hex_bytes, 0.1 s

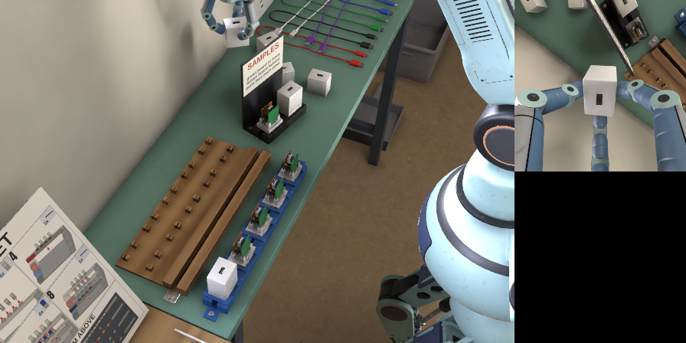R -50 789 1038, -4 99 9, -27 8 -96, 33, tips 0 -26 146, 22 14 146, -19 11 145. Base. Camera 1031, 0 76 65, 100 0 0

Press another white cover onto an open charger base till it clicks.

84B8A57F27FF8118E2DF9800800800800800800800800800800800800
